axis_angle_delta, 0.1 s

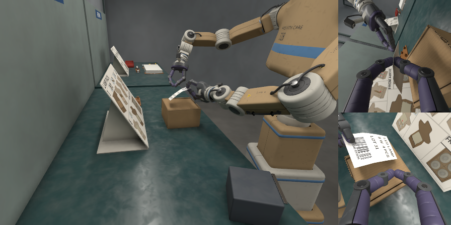R 534 -165 175, 21 70 -68, 96 -29 0, 0, tips 0 -8 146, 0 6 146. L 464 -71 182, 52 -85 -11, -34 -9 -94, 0, tips 0 5 145, 0 -7 146. Base. Camera 508 796 422, 5 -92 -39, -100 -6 2

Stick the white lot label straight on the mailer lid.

right position: 0.0 0.0 0.0; rotation: -0.83 -0.51 0.23 0.1; thumb: 0.0 0.2 -0.1; index: 0.0 -0.4 -0.2
left position: 0.6 -1.1 -0.2; rotation: 0.08 0.44 0.89 0.6; thumb: 0.0 -0.8 -0.5; index: 0.0 1.5 -0.7
base: 0.0 0.0 0.0
